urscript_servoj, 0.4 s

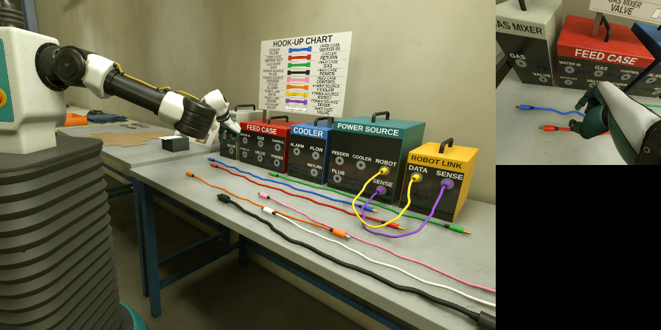R joints -2 69 111 41 -63 88, 486 -484 134, 29 32 -90, 61 -79 -8, 11, tips 15 28 124, 15 66 126, 6 43 74, -10 40 66, -21 39 60. Torso joints 319. Base. Camera -706 -745 377, 95 13 -28, 14 -99 3
servoj([-0.0434, 1.2017, 1.9379, 0.7095, -1.0943, 1.5298])
rq_move(225)
set_thumb([0.015, 0.028, 0.124])
set_index([0.015, 0.066, 0.126])
set_middle([0.006, 0.043, 0.074])
set_ring([-0.010, 0.040, 0.066])
set_little([-0.021, 0.039, 0.060])
set_torso([0.319])
set_base([0.000, 0.000, 0.0000])

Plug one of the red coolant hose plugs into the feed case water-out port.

servoj([-0.0856, 1.0613, 1.8700, 0.6901, -0.8896, 1.1894])
set_index([0.015, 0.065, 0.126])
set_middle([0.007, 0.043, 0.074])
set_base([0.000, 0.000, 0.0001])
